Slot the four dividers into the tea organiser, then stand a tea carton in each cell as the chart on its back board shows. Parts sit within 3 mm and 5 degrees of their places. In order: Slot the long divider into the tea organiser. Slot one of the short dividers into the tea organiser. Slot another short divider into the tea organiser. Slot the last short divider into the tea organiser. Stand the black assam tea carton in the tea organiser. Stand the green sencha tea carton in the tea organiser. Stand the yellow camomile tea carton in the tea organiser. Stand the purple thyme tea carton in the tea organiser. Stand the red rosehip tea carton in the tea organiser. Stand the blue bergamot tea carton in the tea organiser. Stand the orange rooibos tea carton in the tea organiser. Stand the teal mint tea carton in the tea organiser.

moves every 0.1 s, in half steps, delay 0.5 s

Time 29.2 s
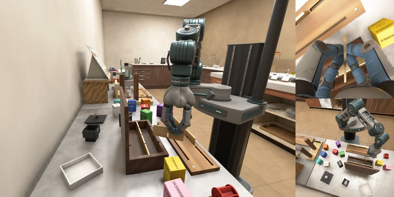C516 R525561364499600499411499455007t500488657i514500658m500514657r488500657e551469427

R462516508499468501500i481499489r518499490
R473518505500476503500t500511494i481499489r518499490
R486514503501486501500i481499489r518499490
R494508500i481499489r518499490
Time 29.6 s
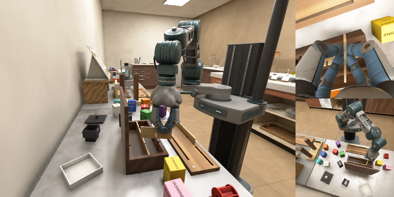C516 R514561366500600498428498431007t500488657i514500658m500514657r488500657e546471427

Ri481498489r518498490
Ri481498489r518498490
Ri481498489r518498490
Ri481498489r518498490
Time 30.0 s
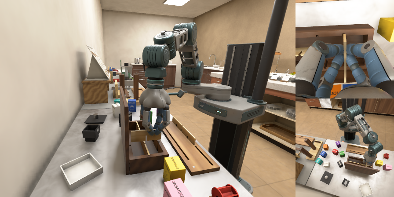C516 R506564368500600498446498416007t500488657i514500658m500514657r488500657e541474427

Ri481498489r518498490
R500506500499500499500i481498489r518498490
R500514500i481498489r518498490
R500516500499500499500i481498488r518498489
R500512500i481498488r518498489e497510503
Ri481498489r518498490
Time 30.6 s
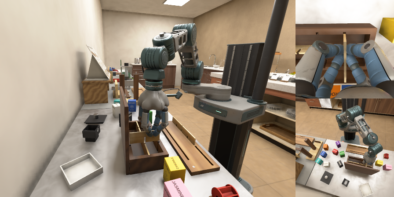C516 R505565368500600498448499415008t500488657i514500658m500514657r488500657e541475426

Ri481498489r518498489
Ri481498489r518498489
Ri481498489r518498489
R500504500i481498489r518498489
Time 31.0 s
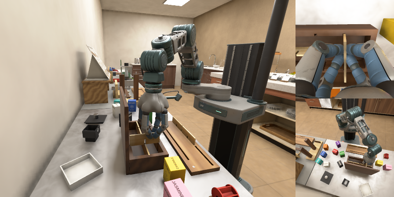C516 R505568367501600498448498415007t500488657i513500657m500514657r488500657e540476426

R500516500i481498489r518498489
R500530500i481498489m501483490r518498489
R500534500i481498489m501483490r518498489
R501532501i481498489m501483490r518498489
